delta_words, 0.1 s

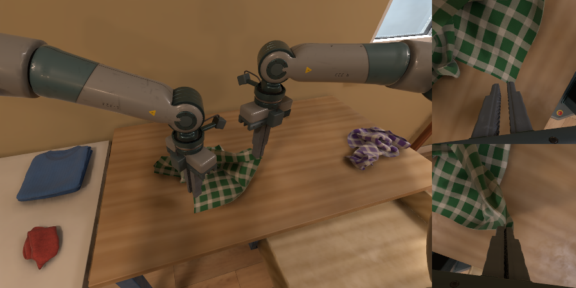R 122 407 423, 0 100 0, 86 0 50, 2. L -60 466 333, 0 100 0, 71 0 -70, 12. Base. Head -14 41. Camera 1384, 0 66 75, 100 0 0

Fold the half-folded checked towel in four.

R right 0 close 2 L right 1 down 8 near 1 cw 11 open 4 B500500500 E500500
